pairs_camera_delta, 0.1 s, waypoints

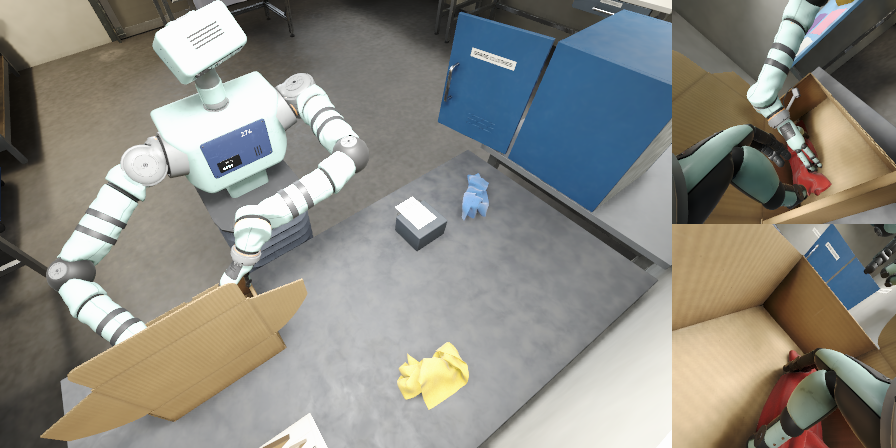R -306 344 909, 8 61 78, 83 -48 29, 81, tips 13 -9 103, 18 87 105, 4 89 105. L -237 167 826, 7 61 79, 62 -65 44, 35, tips 12 -16 104, 18 -63 105, 3 -63 105. Base. Camera 925, -7 -60 -79

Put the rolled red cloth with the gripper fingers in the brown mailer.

R: position x=+2 y=+3 z=-2 rotation rx=-1.6 ry=+0.8 rz=-1.1 thumb thumb_x=-1 thumb_y=+0 thumb_z=-1 index index_x=+0 index_y=+1 index_z=+0 middle middle_x=+0 middle_y=+0 middle_z=+0 | L: position x=+0 y=+0 z=+0 rotation rx=-0.1 ry=-0.6 rz=-0.7 grip=+1 thumb thumb_x=+0 thumb_y=+0 thumb_z=+0 middle middle_x=+0 middle_y=+0 middle_z=+0 | base forward=+0 left=+0 turn_left=+0.0
